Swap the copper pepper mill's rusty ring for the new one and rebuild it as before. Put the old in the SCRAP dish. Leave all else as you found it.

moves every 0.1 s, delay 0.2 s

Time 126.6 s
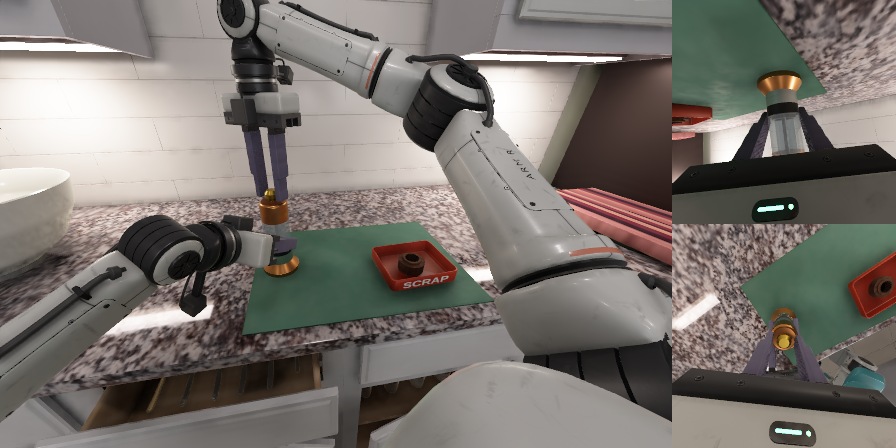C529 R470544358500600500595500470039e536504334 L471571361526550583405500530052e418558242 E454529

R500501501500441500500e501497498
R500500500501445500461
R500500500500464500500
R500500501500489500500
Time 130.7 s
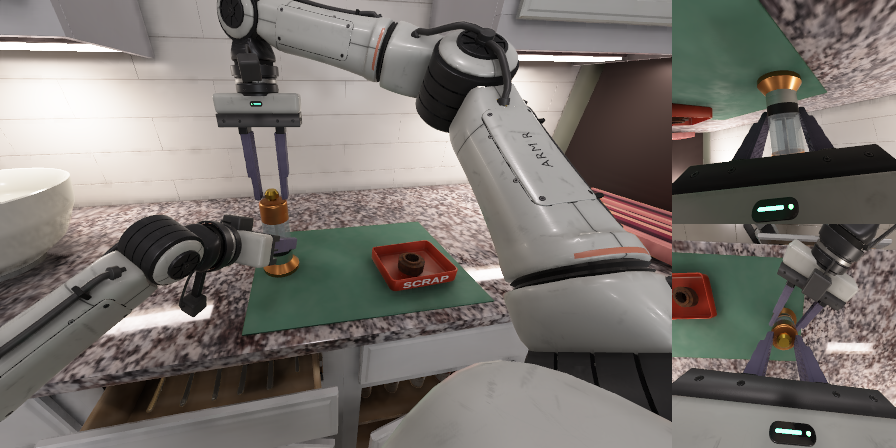C529 R470544358500600500404500472038e537499331 L471571361526550583405500530052e418558242 E454529

R499500500500441500500
R500501500500441500500e498505503
R500500500500441500500
R500500501500441500500
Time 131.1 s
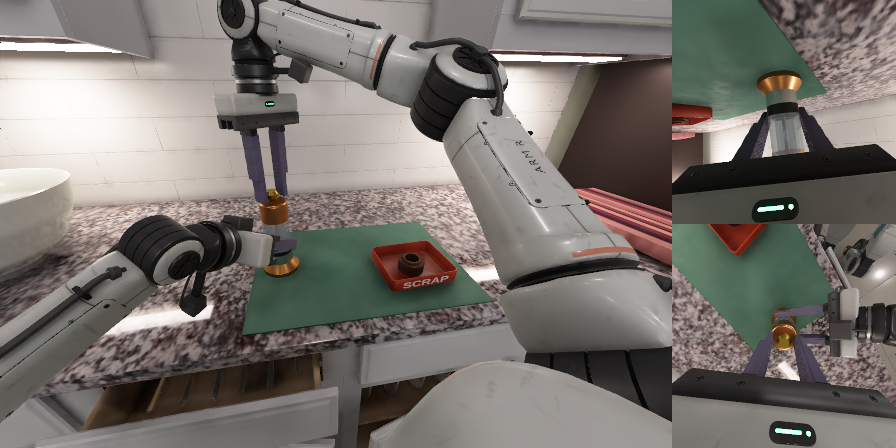C529 R470544358500600500461500408038e537501333 L471571361526550583405500530052e418558242 E454529

R500501501500441500500e499504503
R500500500500441500500
R500499500500441500500
R500501501500441500500e498506503
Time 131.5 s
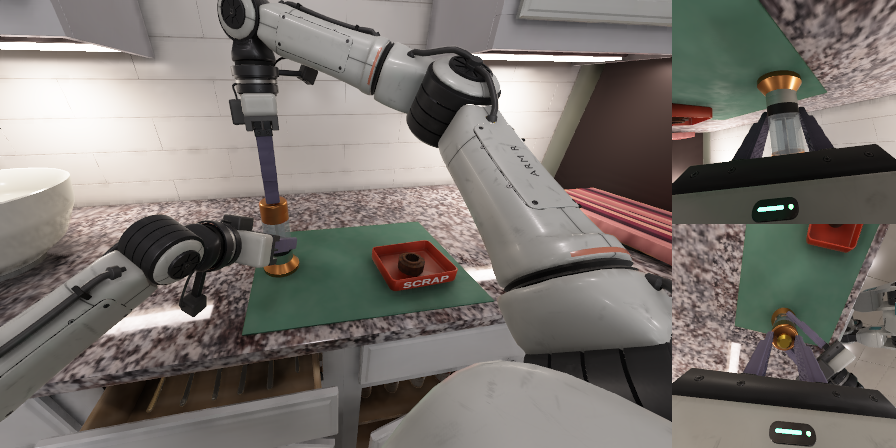C529 R470544358500600500547500412038e536504334 L471571361526550583405500530052e418558242 E454529

R500501500500441501500e501500500
R500500500500441501500e502497498
R500500500501441500500
R499500500501441500500e499503502
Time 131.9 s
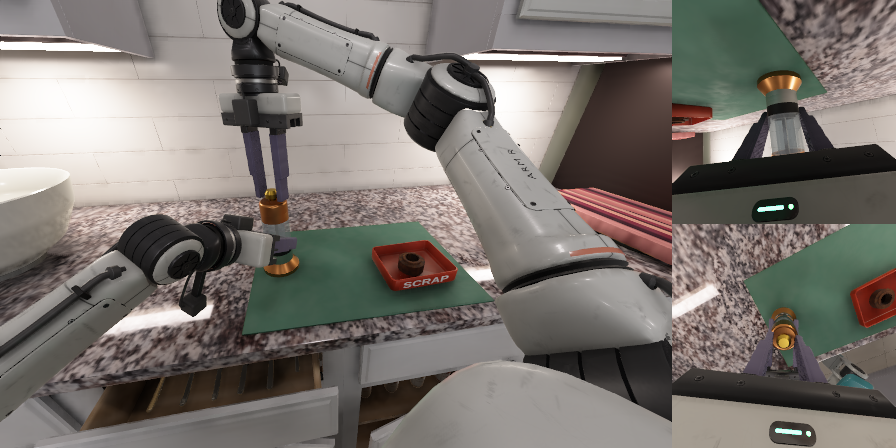C529 R470544358500600500600500492038e536504334 L471571361526550583405500530052e418558242 E454529

R500500501500441500500
R500500501500445500462e499503502
R500501500500465500500
R500500500500489500500
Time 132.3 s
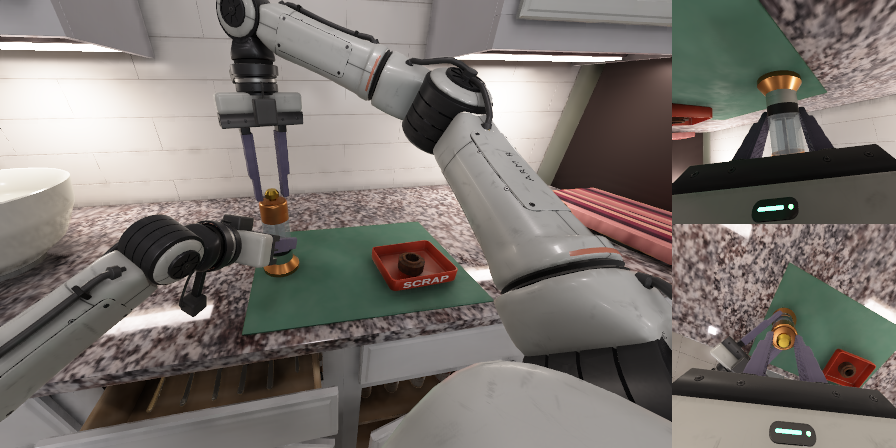C529 R470544358500600500578500563038e536506335 L471571361526550583405500530052e418558242 E454529

R500500500500521500500
R499501500500546500500e502490495
R500501501500557500500
R500501501500559500500e502491495
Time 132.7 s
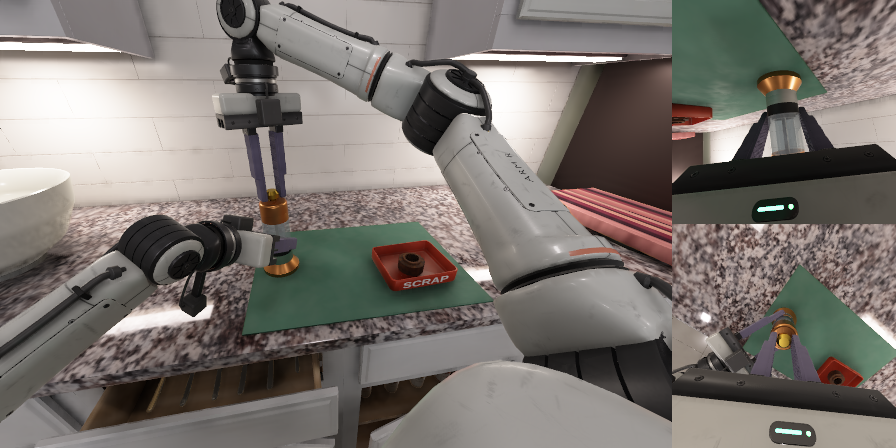C529 R470544358500600500590500544026e536505335 L471571361526550583404500530052e418558242 E454529

R500501501500559500500
R500501501500559500500e501493496
R500501501500559500500
R500501501500559500500e501494496
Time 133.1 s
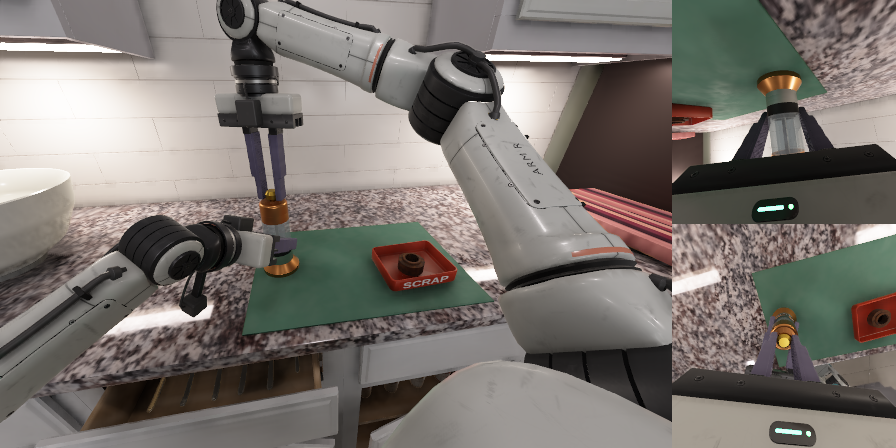C529 R470544358500600500591500458026e537501333 L471571361526550583405500530052e418558242 E454529

R500501501500559500500
R500501501500560500500e501493495
R500501501500560500500
R500501501500559500500
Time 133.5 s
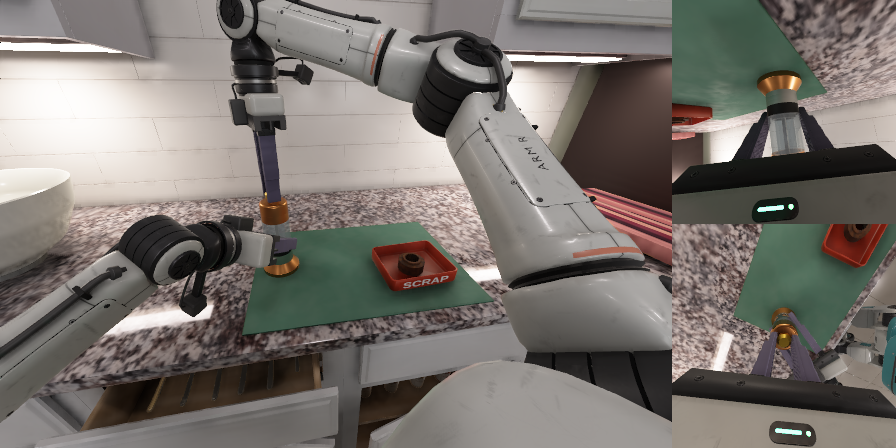C529 R470544358500600500524500403026e537498331 L471571361526550583405500530052e418558242 E454529

R500501500500559500500
R500501500500559500500e500494495
R500501500500559500500
R500501500500559500500e499492494
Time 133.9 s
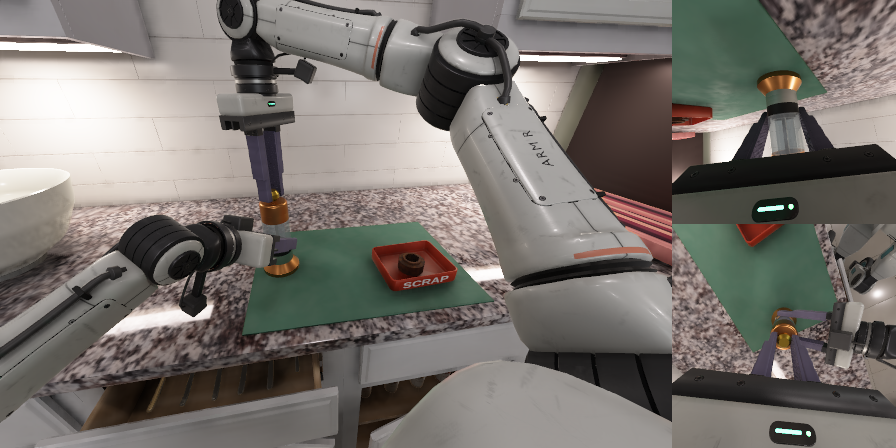C529 R470544358500600500439500421026e537496329 L471571361526550583405500530052e418558242 E454529

R500501500500559500500
R500501500500559500500
R500501500499559500500e500501501
R500501500499559500500
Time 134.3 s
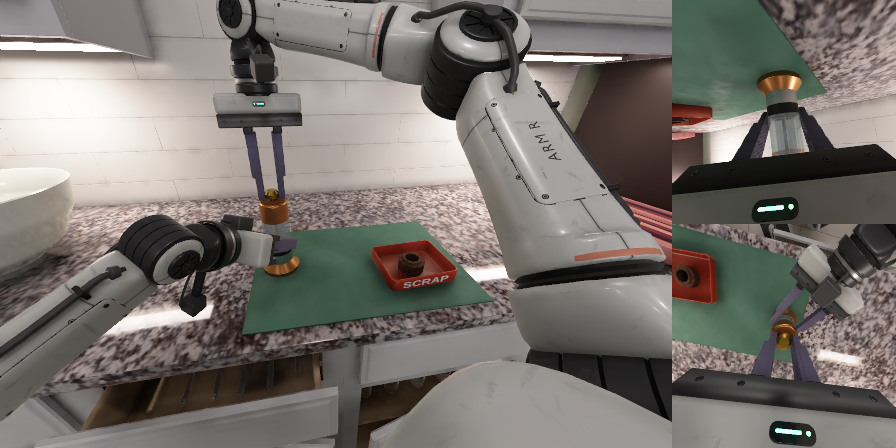C529 R470544358500600500400500497026e537493327 L471571361526550583405500530052e418558242 E454529

R500501500500559500500e501502502
R500501500500555500513
R500501500500535500500
R500501500500515500500
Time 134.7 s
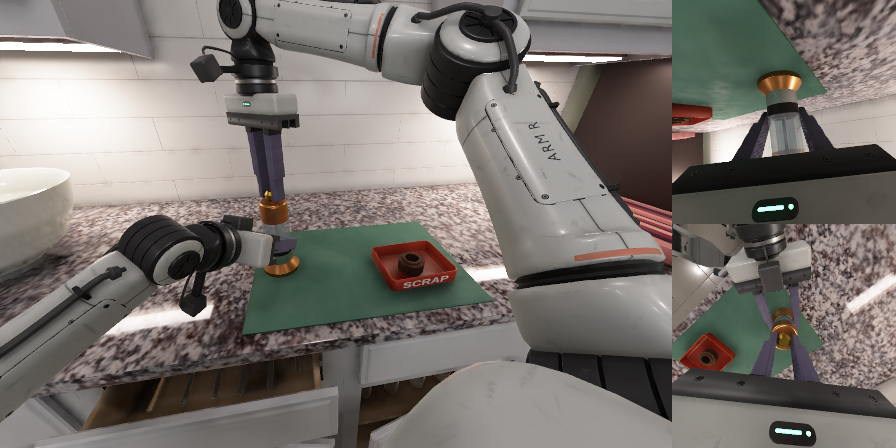C529 R470544358500600500433500574026e537494328 L471571361526550583405500530052e418558242 E454529

hold
hold
hold
hold
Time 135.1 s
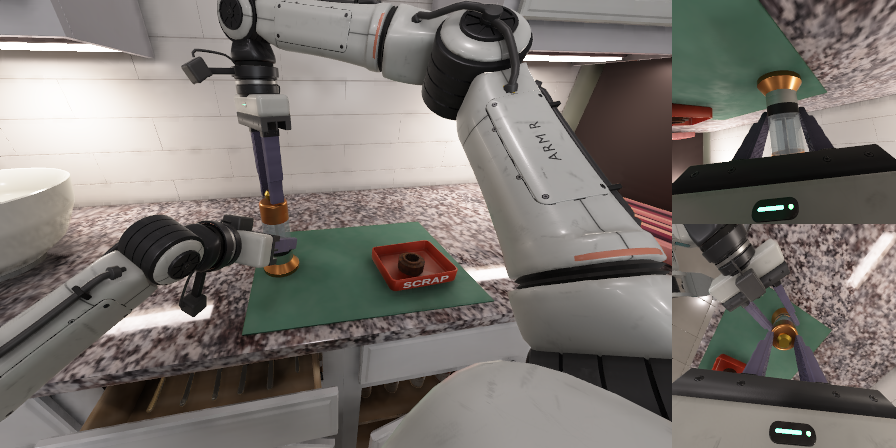C529 R470545358500600500444500583039e537494327 L471571361526550583405500530052e418558242 E454529

hold
R499500500500475500500
R499500500500451500500e500506504
R500501501500442500500
R500500501500441500500e500506505
R500500501500441500500
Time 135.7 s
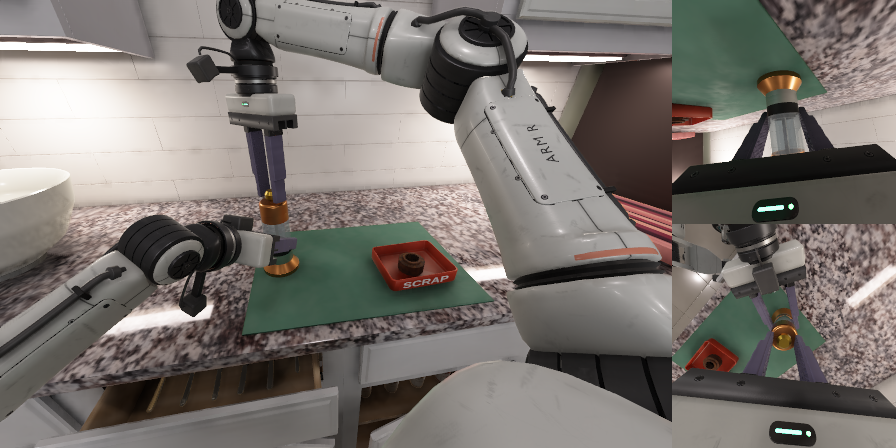C529 R470544358500600500412500548039e537496329 L471571361526550583405500530052e418558242 E454529

R500500500500441500500
R500501500500441500500e499506504
R500501500500441500500
R500500500500441500500
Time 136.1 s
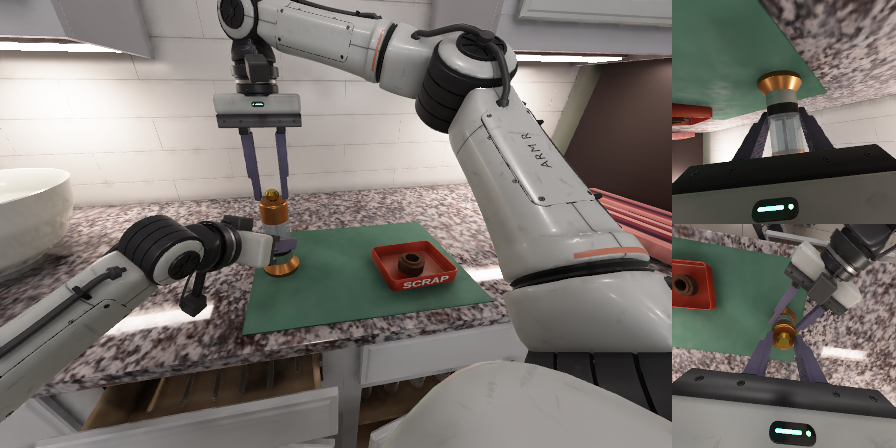C529 R470545358500600500408500462039e537499331 L471571361526550583405500530052e418558242 E454529

R500500500500441500500e499505503
R500500501500441500500
R500500500500441500500
R500501500500441500500e499504503
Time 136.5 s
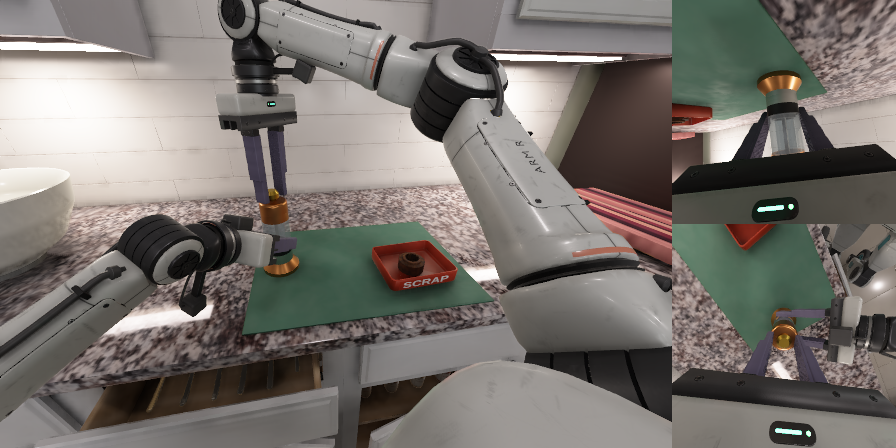C529 R470544358500600500482500402039e537502333 L471571361526550583404500530052e418558242 E454529

R500500501501441500500
R500499500501441500500
R500500500500441500500e499505502
R500501501500441500500
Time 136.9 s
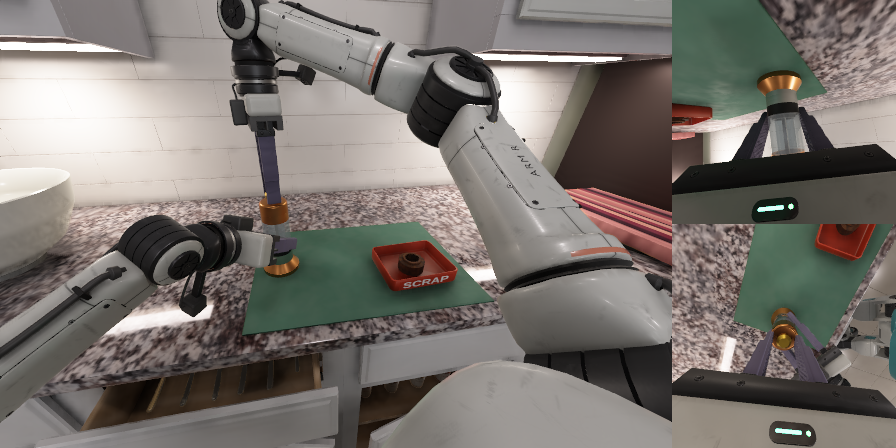C529 R470544358500600500557500418039e536504335 L471571361526550583405500530052e418558242 E454529

R500500501500441500500e500498499
R500500500500441500500
R499499500500441500500e500500500
R500501501500441500500
